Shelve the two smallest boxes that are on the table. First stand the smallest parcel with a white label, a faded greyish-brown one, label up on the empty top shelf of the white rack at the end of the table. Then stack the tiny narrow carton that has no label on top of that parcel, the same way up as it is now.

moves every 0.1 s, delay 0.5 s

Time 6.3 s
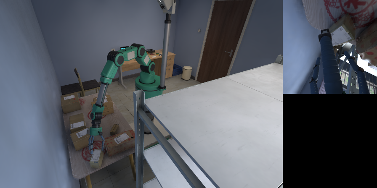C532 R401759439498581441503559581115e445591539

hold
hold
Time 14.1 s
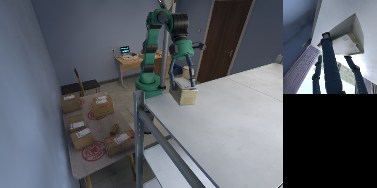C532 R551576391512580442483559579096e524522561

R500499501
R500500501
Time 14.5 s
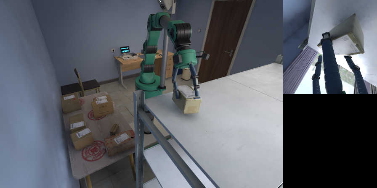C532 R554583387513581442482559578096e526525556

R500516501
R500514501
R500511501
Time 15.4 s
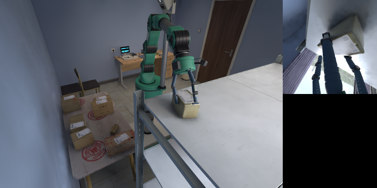C532 R554591387513580442482559578097e526525557

hold
hold
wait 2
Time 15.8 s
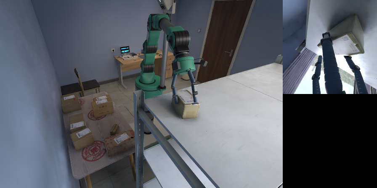C532 R554591388513580442482560578096e526525557

hold
hold
hold
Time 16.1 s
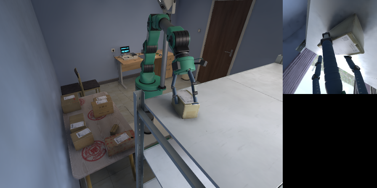C532 R554591388513580442482560578097e526525557

hold
hold
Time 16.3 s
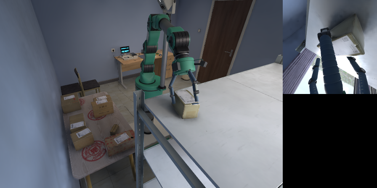C532 R554592387513580442482560578121e526525557

hold
hold
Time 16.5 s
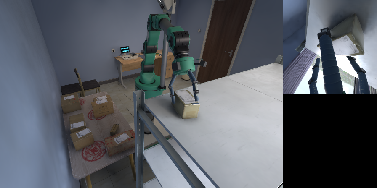C532 R554592388513580442482560578120e526525557

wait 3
R500495503
R498486508
R496476516
R493469526
R488468537500501500500
R481472548
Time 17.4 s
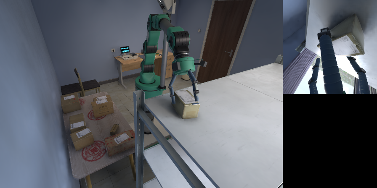C532 R554592388513580442482560578121e526525557

R500499501500500500500
hold
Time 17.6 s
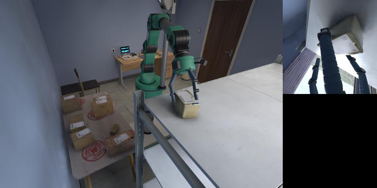C532 R554590389513580442482560578121e526524558

hold
hold
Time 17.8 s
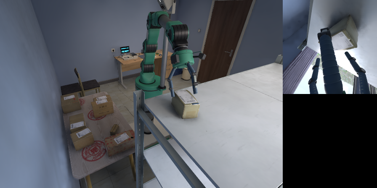C532 R553583394513580442482560578121e525521564

hold
R500503495
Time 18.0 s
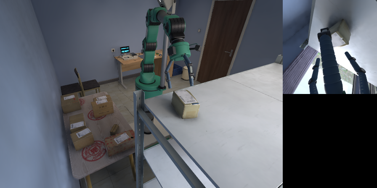C532 R549577404513580441483561578121e522516574

R490504494501501500500
R477488501499503500500
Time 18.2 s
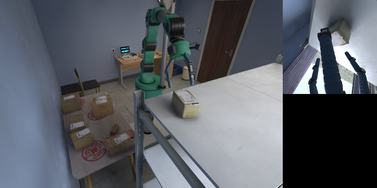C532 R551580398513580441482560578120e524518569

R464485500499505500500
R454489498501506500500
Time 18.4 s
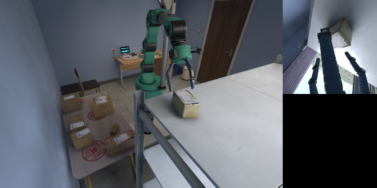C532 R551579400513580441482560578121e524518568

R445486504501507500500
R440485510500508500500
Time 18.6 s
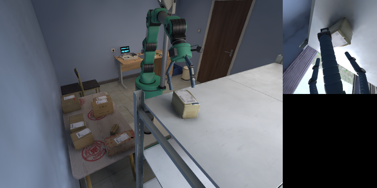C532 R551581398513580442482560578120e524518568

R439492515500508500500
R438497519500509501500
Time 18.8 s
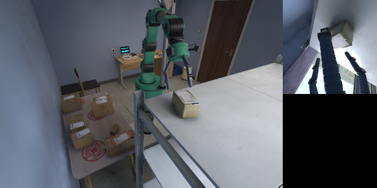C532 R546577398512580441484561578121e522518569

R440501524501509501500
R443505528501509501500
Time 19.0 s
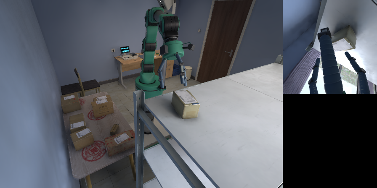C532 R537576397510580441487560579121e520518569

R445513530501509501500
R447517534501509501500
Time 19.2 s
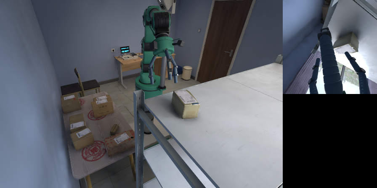C532 R524572400507580440492560579120e517517571

R452521536501509501500
R455526537501508501497
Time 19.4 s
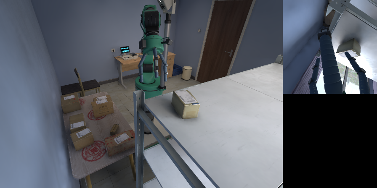C532 R511572403503580440497560580120e513515576

R458531538502508501500
R461534539502508500500
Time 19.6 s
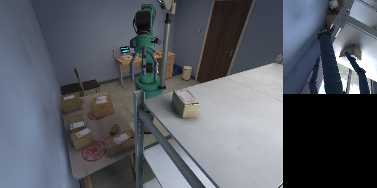C532 R499572409499580440502560580120e511513581

R464537539502508500500
R466539539502508501497
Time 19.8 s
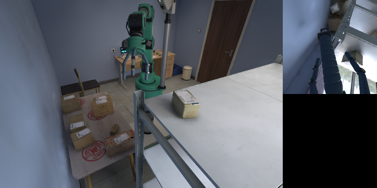C532 R487576416496580440507560580121e509511587

R470540539501507501500
R472542539501507501500
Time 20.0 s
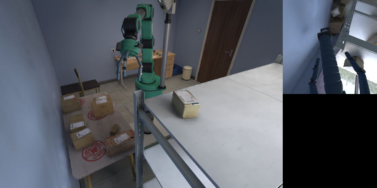C532 R477581424492580441512560579120e508510592

R474544540502507500500
R476544539502507500495
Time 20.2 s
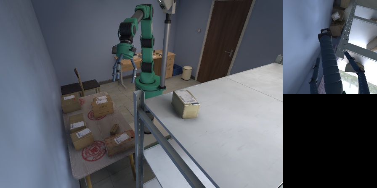C532 R469588432489580442516559579118e507509598

R478546539502507500500
R480547539501507500500
